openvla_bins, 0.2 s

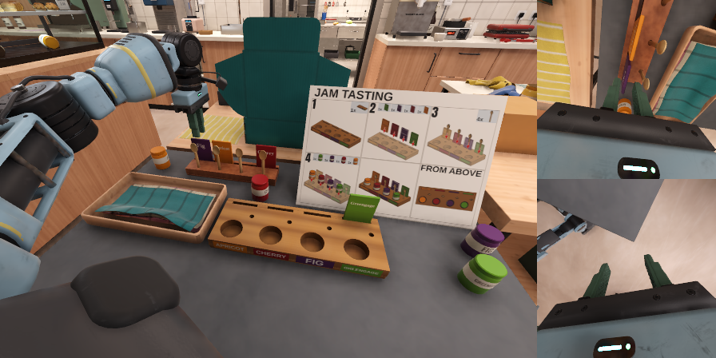R 386 286 45, 1 78 62, 90 -27 33, 60. L -206 -142 652, -1 79 61, -20 60 -78, 22. Base. Head 40 38. Camera 418, 0 -79 -62

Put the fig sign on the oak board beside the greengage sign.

128 128 128 128 128 128 139 128 138 137 128 128 128 52 128 128 128 128 128
